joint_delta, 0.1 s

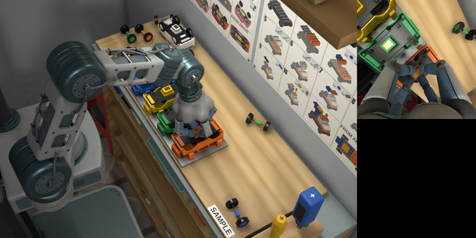R joints 109 -117 22 100 2 49 87, 437 -107 103, 16 -1 -99, 16 -99 3, 14, tips 0 -16 156, 21 0 156, 0 17 155, -20 0 155. Torso joints 544. Base. Camera 51 -813 1135, 26 57 -78, 91 -42 0

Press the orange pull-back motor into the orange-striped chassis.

R499501495498501505499486t500518490i473503484m500474484r527503485 B500500500
